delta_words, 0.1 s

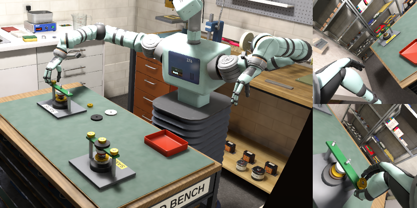R -435 640 1670, 0 100 1, -60 1 -80, 35, tips 13 15 105, 20 63 105, 5 63 105. L 333 485 1225, 0 100 0, 65 0 76, 81, tips 13 10 103, 18 -89 104, 3 -90 105. Camera 767, 3 40 92, 100 -7 0

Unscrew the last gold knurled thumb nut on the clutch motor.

R left 1 near 1 tipnear 1 cw 28 open 1t500500500i500500500m500500500 L right 0
